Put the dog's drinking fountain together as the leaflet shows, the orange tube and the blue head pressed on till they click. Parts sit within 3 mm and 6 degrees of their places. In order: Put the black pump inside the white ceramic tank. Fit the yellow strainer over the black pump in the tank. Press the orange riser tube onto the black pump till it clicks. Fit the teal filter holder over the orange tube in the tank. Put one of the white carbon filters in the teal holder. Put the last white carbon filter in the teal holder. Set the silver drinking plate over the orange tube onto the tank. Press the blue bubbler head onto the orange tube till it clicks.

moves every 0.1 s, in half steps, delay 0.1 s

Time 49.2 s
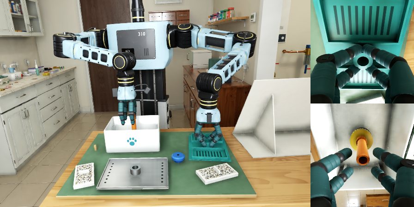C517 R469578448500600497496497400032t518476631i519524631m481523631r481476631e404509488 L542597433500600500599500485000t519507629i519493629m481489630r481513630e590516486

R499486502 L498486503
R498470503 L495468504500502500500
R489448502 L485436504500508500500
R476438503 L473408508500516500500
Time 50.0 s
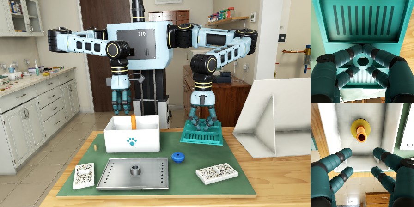C517 R462567448500600497496497400032t518476631i519525631m481523631r481476631e397504490 L536580434500600500596500472000t519507628i519493629m481490630r481513630e591513486

R361522501 L416442523500550500500t499491496i500516491m500519490r500480490
R361530501 L418452521500550500500
R368538502503500502500 L419460522500550500500e457496453
R380546502 L419464522500550500500e457490453
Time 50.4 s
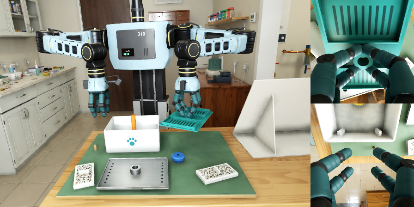C517 R440569448500600498496498400032t518476631i519525631m481523631r481476631e382505497 L522569437500600500584500446000t519506628i519494629m481490630r481513630e586513480

R411548502 L419470522500550500500t499492496i500515492m500518491r500481491e452490453
R443544502502500501500 L418474521500550500500e450496453
R472528502 L418476521500550500500
L419478522500550500500t499493497i500514493m500517492r500482492
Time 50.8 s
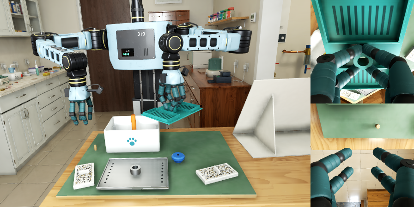C517 R424577448500600500496500400032t518476631i519525631m481523631r481476631e374508504 L509563440500600500566500425000t519506628i519494629m481490630r481513630e579512472

L419480522499548502500
L420482521499548502500
L420484521501548503500i500513493m500516492r500483492
L420488521500550500500
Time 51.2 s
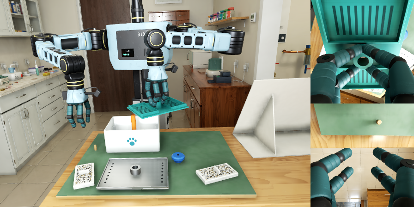C517 R423578448499600500496500400032t518476631i519525631m481523631r481476631e373509504 L495560443500600500542500409000t519507629i519494629m481490630r481513630e569512465

L419494522500550500500
L420502521499548502500
L429514519499544502500
L440526517499536502500
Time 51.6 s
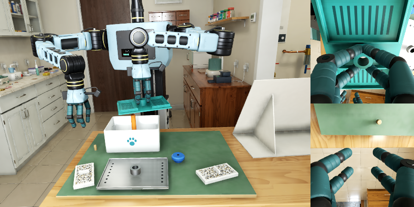C517 R423578448499600500496500400032t518476631i519525631m481523631r481476631e373509504 L482558446500600500515500401000t519507629i519494629m481490630r481513630e557512460

L459536513499526502500
L477538509499516502500
L491528506
L498516503
